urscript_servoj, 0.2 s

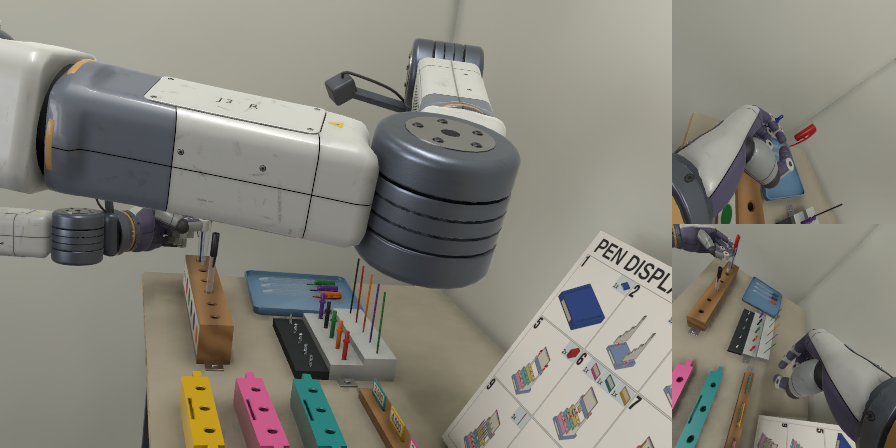R joints 84 36 -75 96 87 -65 0, 577 -56 1003, 0 0 -100, 52 86 0, 3, tips 15 34 124, 16 60 125, 6 44 74, -10 40 66, -21 39 60. L joints -17 40 -12 124 -53 -51 173, 513 340 916, 96 -27 -3, -27 -96 -1, 0, tips 17 -36 106, 19 -56 108, 7 -45 62, -10 -42 56, -22 -42 51. Torso joints 660. Camera 12 -866 1245, 50 84 -23, 87 -48 13
servoj([1.4682, 0.6296, -1.3173, 1.6670, 1.5104, -1.1266, -0.0054]) # right
rq_move(248) # right
set_thumb([0.015, 0.034, 0.124]) # right
set_index([0.016, 0.060, 0.125]) # right
set_middle([0.006, 0.044, 0.074]) # right
set_ring([-0.010, 0.040, 0.066]) # right
set_little([-0.021, 0.039, 0.060]) # right
servoj([-0.2942, 0.7053, -0.2134, 2.1602, -0.9207, -0.8902, 3.0170]) # left
rq_move(255) # left
set_thumb([0.017, -0.036, 0.106]) # left
set_index([0.019, -0.056, 0.108]) # left
set_middle([0.007, -0.045, 0.062]) # left
set_ring([-0.010, -0.042, 0.056]) # left
set_little([-0.022, -0.042, 0.051]) # left
set_torso([0.660])

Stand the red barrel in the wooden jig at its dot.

rq_move(246) # right
set_index([0.015, 0.060, 0.125]) # right
set_middle([0.006, 0.043, 0.074]) # right
servoj([-0.2934, 0.6998, -0.2152, 2.1555, -0.9266, -0.8873, 3.0183]) # left
set_thumb([0.019, -0.042, 0.103]) # left
set_index([0.020, -0.051, 0.105]) # left
set_little([-0.021, -0.041, 0.051]) # left
